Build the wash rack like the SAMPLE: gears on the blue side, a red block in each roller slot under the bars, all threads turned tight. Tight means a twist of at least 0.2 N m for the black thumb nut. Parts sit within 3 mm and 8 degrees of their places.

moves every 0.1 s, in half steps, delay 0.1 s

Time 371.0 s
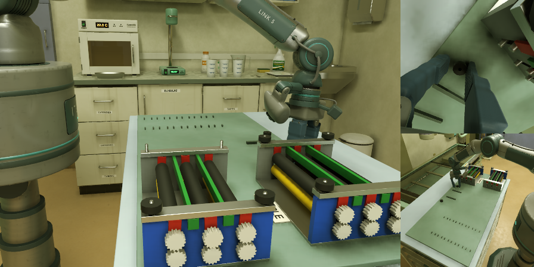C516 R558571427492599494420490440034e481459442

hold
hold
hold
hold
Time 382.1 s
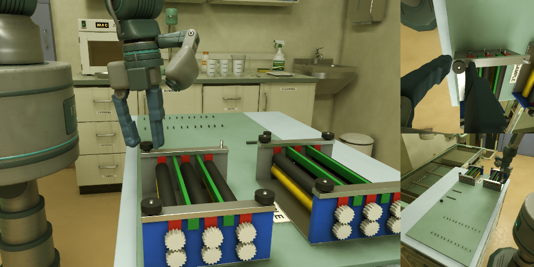C516 R478546389510599500599490505030e437396414

R494496516500388500500
R491498517500386500500
R486498513500384500500
R483498510500384500500
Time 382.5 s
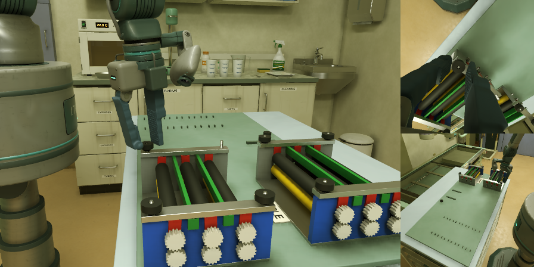C516 R477546392507599507571490570030e437397413

R483498508500384500500
R482498506498384501500
R482498502498384501500
R482498498500384500500
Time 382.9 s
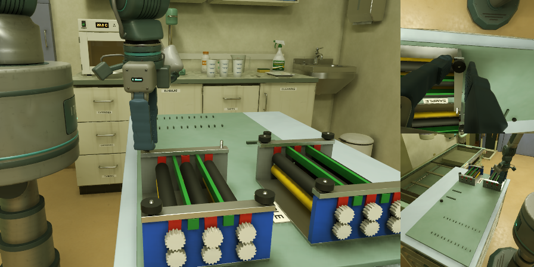C516 R474546393498599510482490598030e438398413

R483498494500384500500
R484496490498384499500
R487496490497384501500
R491498489499384501500
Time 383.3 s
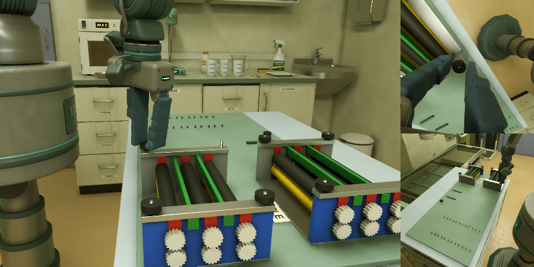C516 R471546391492600506420490559030e439398413

R496500486498386501500
R498502484498386501500
R500504486498384500500
R505506488498384500500
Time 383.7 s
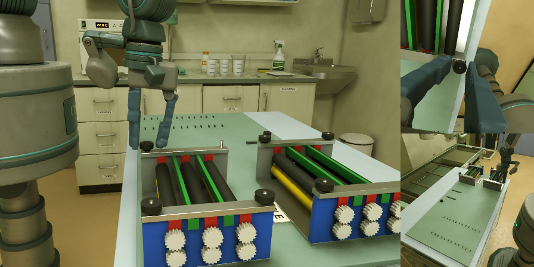C516 R471547387490599497406490467030e440398414

R507504492498396499500
R507500495499412502470
R504496498499442502500
R503496500499474499500
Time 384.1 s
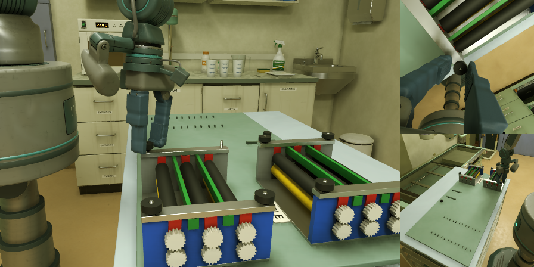C516 R472548386493599492442489419030e441398415

hold
hold
hold
R497496502500532500500
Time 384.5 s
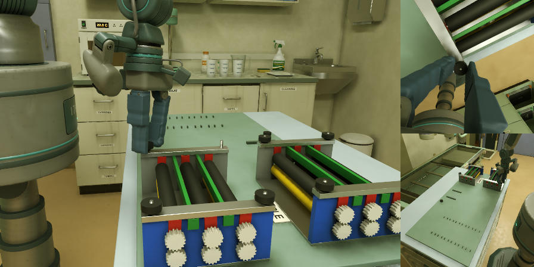C516 R472548386495599491447489416024e440398415

R493496505502566499500
R492496509502594499500
R492496512501610499500
R495498513501616498500
